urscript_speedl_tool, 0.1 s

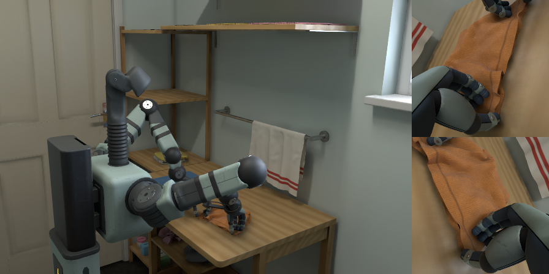R 115 709 1362, 1 100 -1, 43 1 90, 23, tips 13 21 104, 17 57 105, 3 57 105, -11 58 102. L -8 708 1488, 0 100 0, -99 0 -17, 24, tips 13 -21 105, 18 -58 106, 4 -58 106, -10 -58 102. Base. Camera 726, 0 25 97, 100 -1 0

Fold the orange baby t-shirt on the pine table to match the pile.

speedl(in_tool([-0.003, 0.000, -0.026, 0.00, 0.00, 0.00]), a=5) # right
rq_move(181) # right
set_thumb([0.000, 0.000, 0.000]) # right
set_index([0.000, 0.000, 0.000]) # right
set_middle([0.000, 0.000, 0.000]) # right
set_ring([0.000, 0.000, 0.000]) # right
speedl(in_tool([0.002, -0.001, -0.013, 0.00, 0.00, 0.00]), a=5) # left
rq_move(179) # left
set_thumb([0.000, 0.000, 0.000]) # left
set_index([0.000, 0.000, 0.000]) # left
set_middle([0.000, 0.000, 0.000]) # left
set_ring([0.000, 0.000, 0.000]) # left
set_base([0.000, 0.000, 0.00])
